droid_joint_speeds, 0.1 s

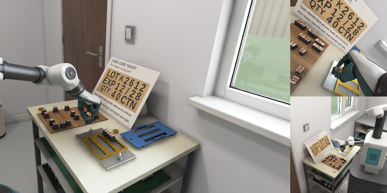R joints -21 50 97 28 -40 32, 362 -499 79, 0 0 -100, 97 -25 0, 4, tips 15 33 124, 16 60 125, 6 45 63, -10 41 57, -22 41 51. Torso joints 461. Base. Camera -153 -1079 458, 80 50 -33, 55 -83 11

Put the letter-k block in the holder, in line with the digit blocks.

[0.26, 0.27, -0.63, 0.90, 0.26, -0.78, 1.00, 0.000, 0.000, 0.000, 0.000, 0.000, 0.000, 0.000, 0.000, 0.000, 0.000, 0.000, 0.000, 0.000, 0.000, 0.000, 0.000, 0.000, 0.000, 0.00]
